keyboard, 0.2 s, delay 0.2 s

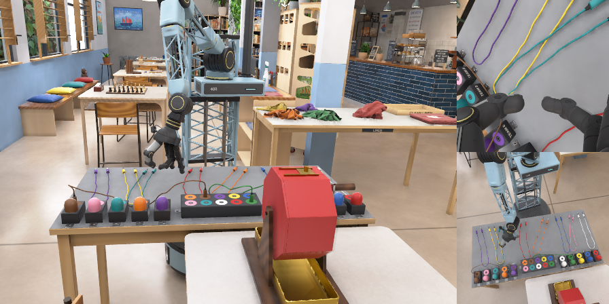R -273 518 1369, -34 92 -21, 56 38 74, 24, tips 0 -25 158, 30 122 159, 0 23 160, -30 125 157. Base. Camera 614, 1 31 95, 100 -4 0

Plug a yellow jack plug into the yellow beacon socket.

> a17 f4 w6 i1 e3 l3 x1
